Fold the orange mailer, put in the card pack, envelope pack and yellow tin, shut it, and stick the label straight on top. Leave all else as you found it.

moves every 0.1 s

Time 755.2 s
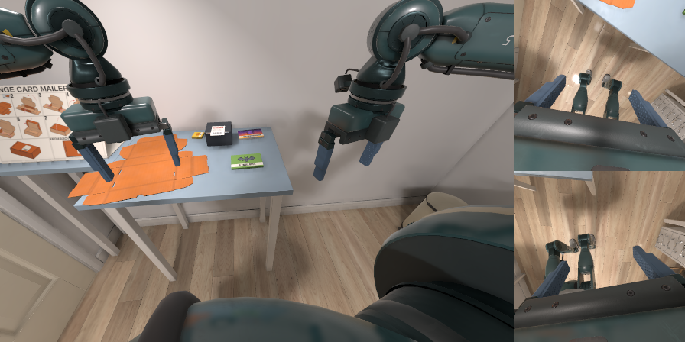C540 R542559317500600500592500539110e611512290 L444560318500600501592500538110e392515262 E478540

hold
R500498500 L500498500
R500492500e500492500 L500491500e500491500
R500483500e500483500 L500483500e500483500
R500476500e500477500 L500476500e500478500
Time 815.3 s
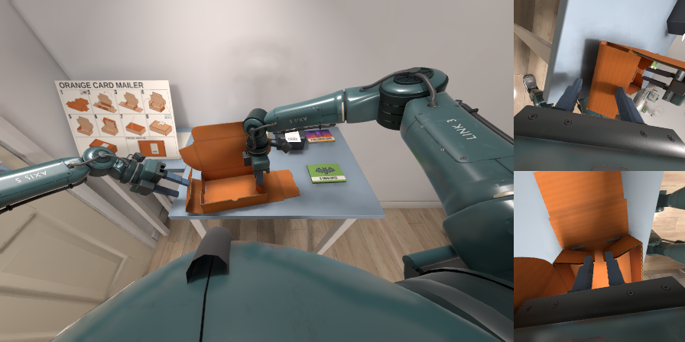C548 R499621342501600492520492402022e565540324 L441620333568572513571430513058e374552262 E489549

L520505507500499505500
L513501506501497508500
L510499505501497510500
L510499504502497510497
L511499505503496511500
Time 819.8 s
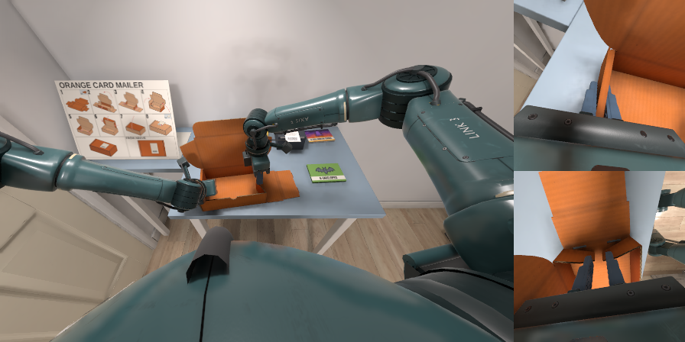C548 R499620342501600495520495402022e565540324 L452630343490575566599499516010e399544291 E489549

hold
L493518501
L493520501
L493521501500497502507
L492522501
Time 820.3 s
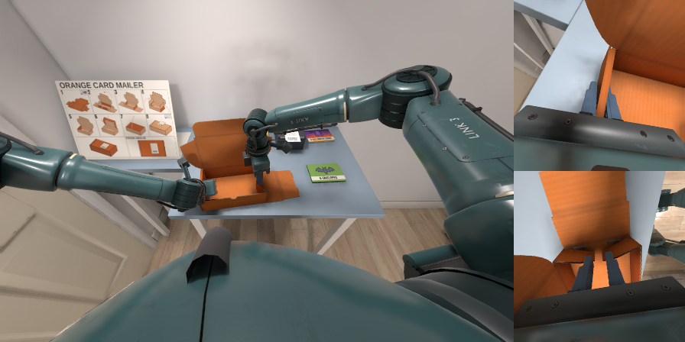C548 R499620343501600496520496402022e565540325 L452631343490576564599499516010e399544291 E489549

R501505499499499499500 L492521501
hold
hold
L496512506502499503510
L499505509502501503506
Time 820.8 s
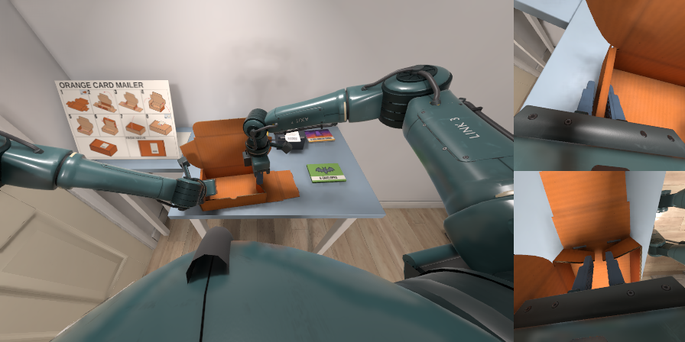C548 R499620342501600496520496402022e565540324 L452631343490577563599499517018e400543291 E489549

R502504499 L500498510504502502500
R504503499498500500500 L499494507
R506502499497500500500 L499494503
R507501499497500499503 L499496501
R506501499497500499503
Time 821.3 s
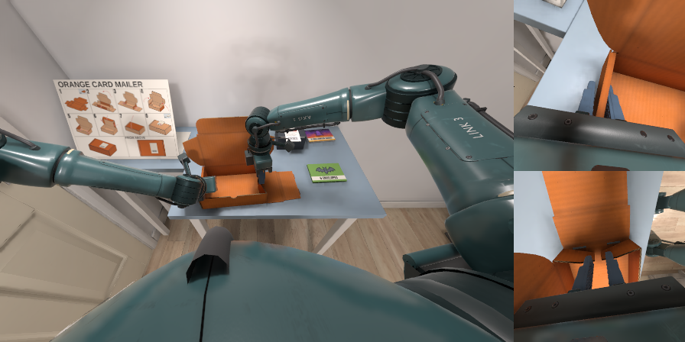C549 R501619342501600492521492402024e567539323 L452628344490575566599500514016e400542290 E489549

R506501499
hold
R502502500499500499500
L499500501500500500484
hold
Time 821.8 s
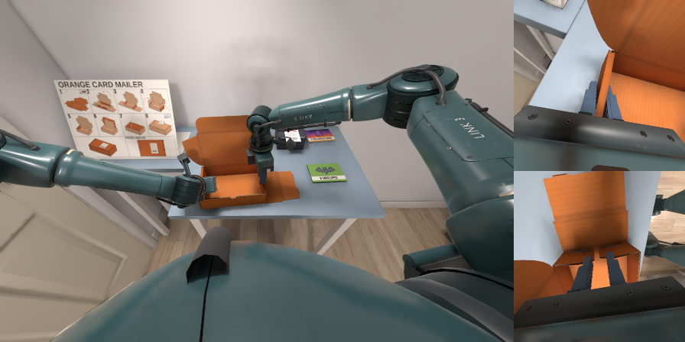C549 R502619342502600491520491403024e568539323 L452628344490574566599500514011e400542290 E489549

hold
hold
L499501501
hold
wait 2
L499505501500497500506
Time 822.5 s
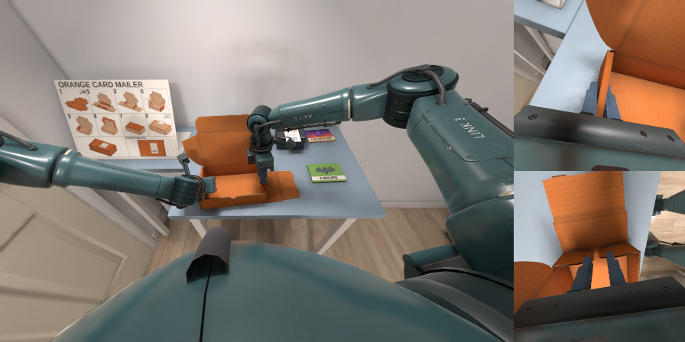C549 R502619342502600491520491403024e568539323 L452628344491574566599500513009e399542290 E489549

L499508501
L499509501
L498510500499498501506
L497513500
R500503499 L497515500
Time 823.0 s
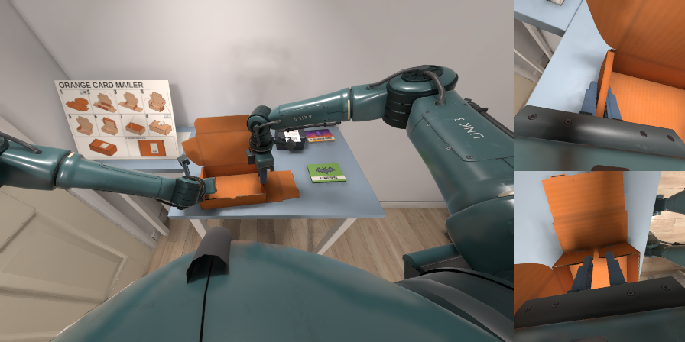C548 R502619342502600491520491402024e567540324 L452630345491574566599499514010e399543290 E489549

L497516500500498501506
L496516500
L496516500500498502500
hold
hold
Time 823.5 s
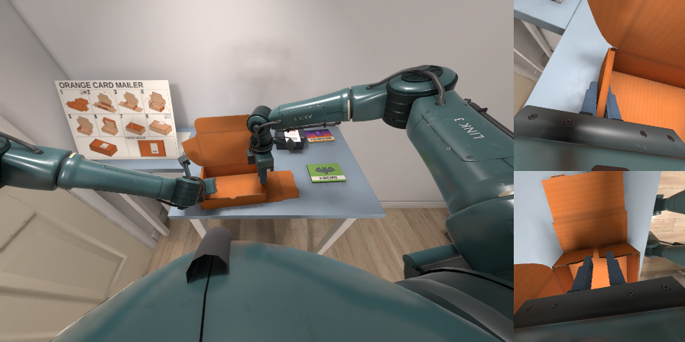C548 R502619342502600491520491402024e567540324 L452631345491575566599499514010e399544290 E489549

hold
R501492500499498500500 L496511501501498501490
R503482500499496500516 L496507500
R507483503500491501500
R511491504501486501500 L498506501
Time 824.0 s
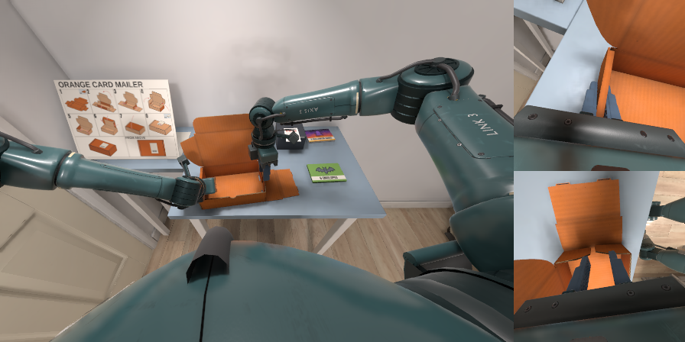C548 R504614342502600492530491405038e570537323 L451631344490575565599499515009e399543290 E489549

R512497504501483501500
R512500504500482501500 L498506501501500501500
R513501504500481501500
R514501504501481501500
R514501504501481502500
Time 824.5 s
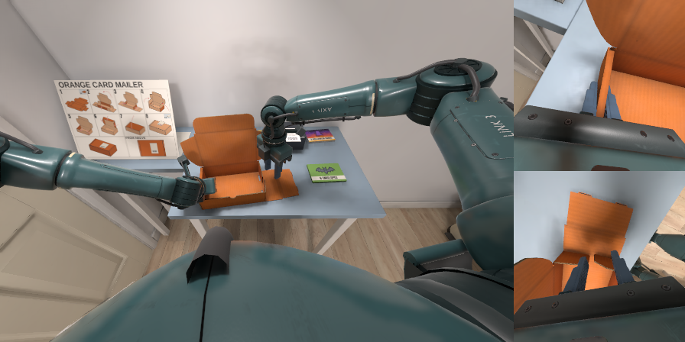C548 R511613344502600495560495420040e576537321 L451631344491575565599500515009e399544290 E489549

R514502505501481502500
R513502504501481501500
R513503504501480501500
R512504503500480501500e510499496
R511506503500480501534
